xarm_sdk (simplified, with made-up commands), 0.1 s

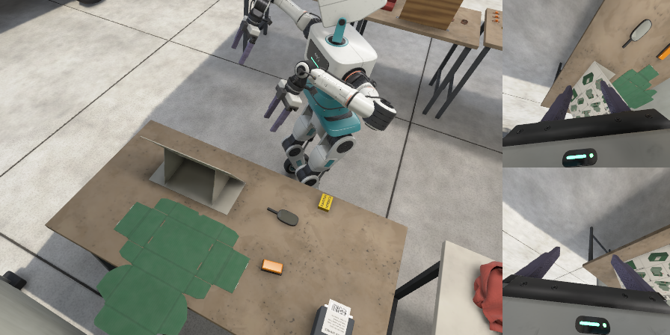R 448 -250 326, 42 0 -91, 0 100 0, 128. L 448 250 327, 42 0 -91, 0 100 0, 70. Base. Camera 826 1080 1220, -21 -56 -80, -96 29 4
right.set_servo_cartesian([448.2, -250.3, 325.9, 180.0, 25.1, -180.0])
right.set_gripper_position(850)
left.set_servo_cartesian([448.2, 249.7, 327.0, 179.8, 25.0, 179.7])
left.set_gripper_position(464)
base.move(0.0, 0.0, 0.0)

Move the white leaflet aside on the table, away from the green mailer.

right.set_servo_cartesian([449.2, -250.4, 325.4, 180.0, 25.0, -180.0])
left.set_servo_cartesian([449.1, 249.5, 326.3, 179.8, 24.8, 179.7])
base.move(55.6, 0.0, -0.1)
